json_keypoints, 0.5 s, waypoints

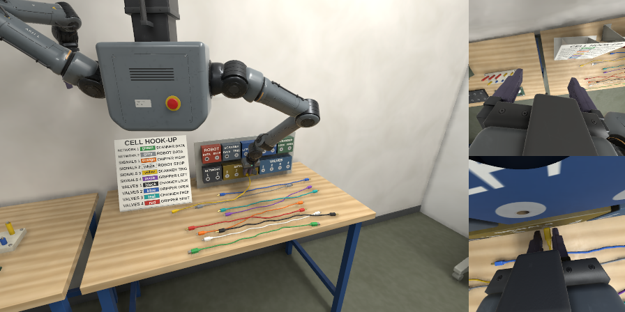R 430 -312 92, 49 18 -85, 34 -94 0, 23. L 243 438 607, 10 -1 -99, 2 -100 2, 94. Base. Camera -850 -263 714, 93 2 -38, 2 -100 0
{"right": {"points": [371.0, -333.8, 193.7, 422.9, -291.7, 91.8, 437.5, -331.9, 91.6]}, "left": {"points": [230.3, 439.9, 726.5, 243.6, 381.1, 608.1, 241.7, 495.1, 606.2]}, "base": [0.0, 0.0, 0.000]}

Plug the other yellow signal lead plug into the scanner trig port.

{"right": {"points": [340.0, -327.6, 224.3, 384.9, -278.2, 122.3, 405.4, -315.6, 122.1]}, "base": [0.3, 0.1, 0.001]}
